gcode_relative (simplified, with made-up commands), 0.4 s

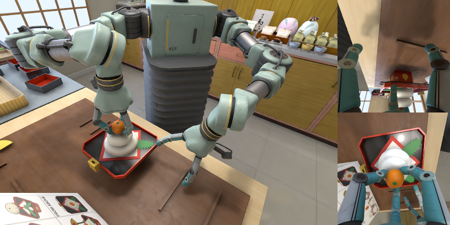R 453 -286 157, 0 -1 -100, -7 100 -1, 32, tips 0 -23 145, 27 8 144, -13 17 144. L 518 -103 66, -22 -35 -91, 98 -7 -21, 142, tips 0 82 147, 71 -41 147, -70 -41 147. Base. Camera 825 -236 515, -75 20 -63, 22 97 5

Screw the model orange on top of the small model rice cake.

T1 G91 G1 X0.4 Y0.4 Z0.0 A0.4 B-0.1 C-13.0 S16.6
T2 M100 (middle) -1.5 -0.1 -0.1
